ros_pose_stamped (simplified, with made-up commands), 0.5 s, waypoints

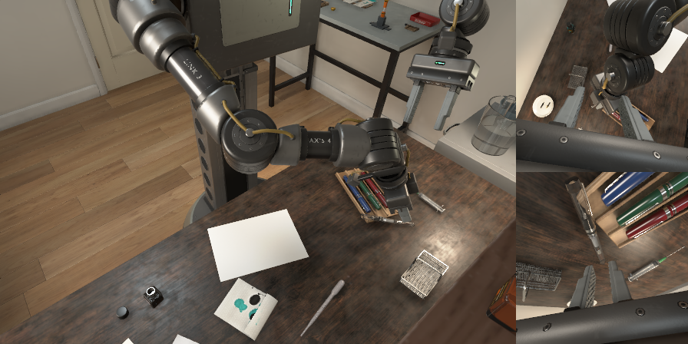R 567 134 49, 29 37 -88, -79 62 0, 21. L 523 132 294, 31 -51 -80, -95 -21 -23, 50. Base. Camera 823 -438 707, -60 37 -71, 52 85 0
right_pose: {position: {x: 0.5673, y: 0.1335, z: 0.0490}, orientation: {x: -0.424, y: 0.873, z: 0.106, w: 0.219}}
right_gripper: {position: 0.0208}
left_pose: {position: {x: 0.5227, y: 0.1325, z: 0.2939}, orientation: {x: 0.718, y: -0.621, z: 0.297, w: 0.096}}
left_gripper: {position: 0.0504}
base: {forward: 0.0000, left: 0.0000, turn_left: 0.000}

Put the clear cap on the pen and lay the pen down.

right_pose: {position: {x: 0.5709, y: 0.1383, z: 0.0203}, orientation: {x: -0.424, y: 0.872, z: 0.106, w: 0.220}}
left_pose: {position: {x: 0.5229, y: 0.1328, z: 0.2938}, orientation: {x: 0.718, y: -0.621, z: 0.298, w: 0.097}}
